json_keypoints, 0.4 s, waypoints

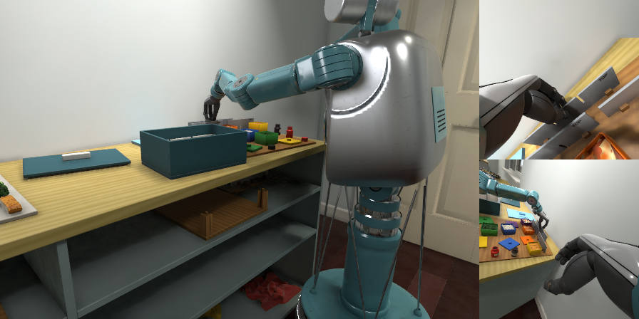R 499 -372 1042, -5 32 -95, 81 57 15, 48, tips 15 15 124, 21 78 126, 4 78 125. L 746 56 865, 6 -1 -100, -99 14 -6, 2, tips 15 -38 125, 24 -55 126, 6 -55 126. Base. Camera -266 1022 1068, 63 -73 -27, -75 -66 2
{"right": {"points": [504.8, -410.3, 1155.3, 471.3, -391.0, 1036.8, 526.3, -352.4, 1047.0], "thumb": [15.3, 15.5, 124.5], "index": [21.1, 78.4, 125.6], "middle": [4.1, 78.4, 125.3]}, "left": {"points": [738.8, 56.9, 984.4, 735.2, 57.7, 863.9, 756.5, 54.6, 865.2], "thumb": [14.8, -38.3, 125.0], "index": [23.7, -54.7, 125.6], "middle": [6.3, -54.9, 125.8]}, "base": [0.0, 0.0, 0.000]}

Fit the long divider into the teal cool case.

{"right": {"points": [504.9, -410.2, 1155.4, 471.2, -390.9, 1036.9, 526.4, -352.2, 1047.1], "thumb": [15.6, 14.8, 124.5], "index": [21.1, 78.5, 125.8], "middle": [4.2, 78.6, 125.4]}, "left": {"points": [738.8, 57.1, 997.5, 736.0, 57.7, 877.1, 755.7, 54.9, 878.3], "thumb": [22.7, -88.2, 91.5], "index": [18.1, -30.8, 112.4], "middle": [3.7, -29.6, 109.4]}}
